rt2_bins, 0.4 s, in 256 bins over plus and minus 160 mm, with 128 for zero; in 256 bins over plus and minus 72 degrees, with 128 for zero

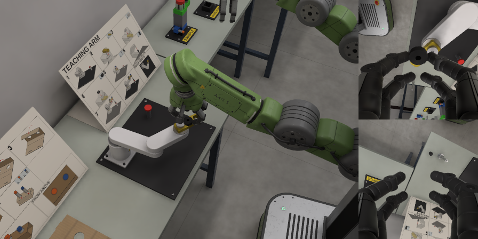R 588 -347 313, 1 1 -100, -25 97 1, 38, tips 18 -27 146, 18 27 147, -18 26 146, -18 -26 147. L 593 106 274, -3 -21 -98, 100 2 -3, 23, tips 18 19 147, 18 -20 147, -18 -12 145, -18 12 145. Base. Camera 417 774 1155, 18 -58 -80, -95 -30 0

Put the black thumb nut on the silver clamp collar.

0 128 128 128 128 128 128 179 128 128 128 128 128 128 128 128 128 128 128 128 136 129 118 141 130 194 238 128 128 128 128 129 128 128 129 127 128 127 127 128 128 128
